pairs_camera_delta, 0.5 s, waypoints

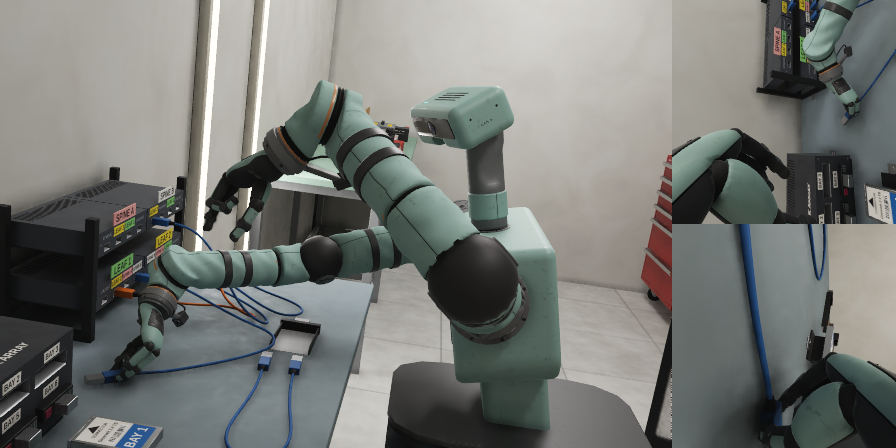R -349 238 1193, -69 70 -19, 49 26 -83, 6, tips 13 26 104, 13 52 105, 6 36 61. L -147 5 963, -43 89 -17, 73 24 -64, 26, tips 13 -13 104, 13 -66 106, 5 -37 63. Base. Camera 561, 11 -97 -23

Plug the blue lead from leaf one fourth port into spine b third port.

R: position x=+1 y=-8 z=-2 grip=-6 thumb thumb_x=+2 thumb_y=+15 thumb_z=-5 index index_x=+3 index_y=-14 index_z=-5 middle middle_x=+0 middle_y=+0 middle_z=-4 | L: position x=+0 y=+0 z=+0 grip=-1 thumb thumb_x=+0 thumb_y=+0 thumb_z=+0 index index_x=+0 index_y=+0 index_z=+0 middle middle_x=+0 middle_y=+0 middle_z=+0 | base forward=+0 left=+0 turn_left=+0.0
